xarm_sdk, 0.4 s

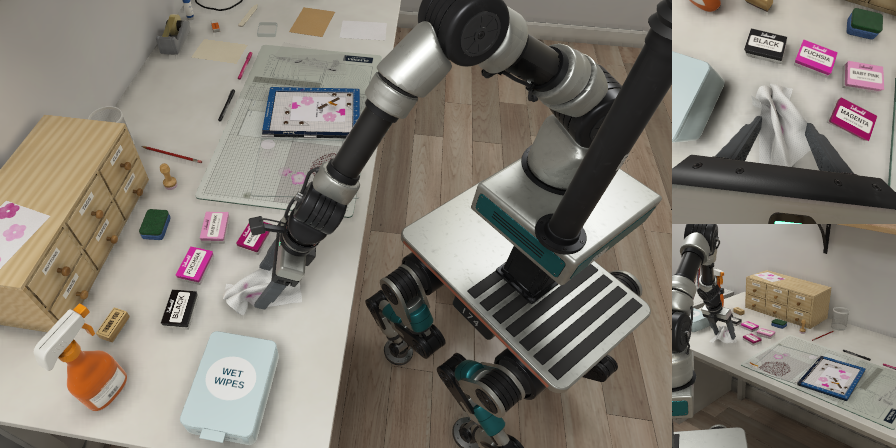R 224 599 18, 27 35 -90, 80 -60 1, 81. Camera -300 795 900, 50 -36 -79, -58 -81 0
arm.set_servo_cartesian([224.2, 599.4, 17.8, 179.6, -26.4, 53.4])
arm.set_gripper_position(537)

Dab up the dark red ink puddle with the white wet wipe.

arm.set_servo_cartesian([224.2, 599.1, 20.2, 180.1, -26.4, 53.2])
arm.set_gripper_position(205)
